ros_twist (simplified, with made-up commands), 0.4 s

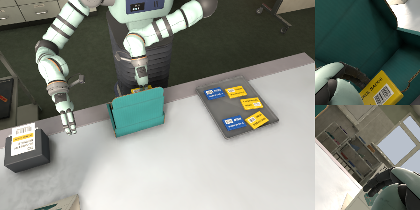R 610 -413 949, 53 0 -85, 85 0 53, 43, tips 13 12 104, 18 67 105, 3 68 105. L 482 -142 876, -1 2 -100, -100 0 1, 51, tips 13 -8 104, 18 -71 106, 4 -72 105. Base. Camera 1017 -295 1541, -55 23 -81, 35 94 3

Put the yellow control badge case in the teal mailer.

right_twist: {linear: {x: 0.000, y: 0.000, z: 0.000}, angular: {x: 0.00, y: 0.00, z: 0.00}}
right_gripper: {position: 0.043}
right_thumb: {thumb_x: 0.000, thumb_y: 0.000, thumb_z: 0.000}
right_index: {index_x: 0.000, index_y: 0.000, index_z: 0.000}
right_middle: {middle_x: 0.000, middle_y: 0.000, middle_z: 0.000}
left_twist: {linear: {x: 0.119, y: -0.103, z: -0.024}, angular: {x: 0.00, y: 0.00, z: 0.00}}
left_gripper: {position: 0.036}
left_thumb: {thumb_x: 0.000, thumb_y: 0.000, thumb_z: 0.000}
left_index: {index_x: 0.000, index_y: 0.000, index_z: 0.000}
left_middle: {middle_x: 0.000, middle_y: 0.000, middle_z: 0.000}
cmd_vel: {linear: {x: 0.000, y: 0.000}, angular: {z: 0.000}}
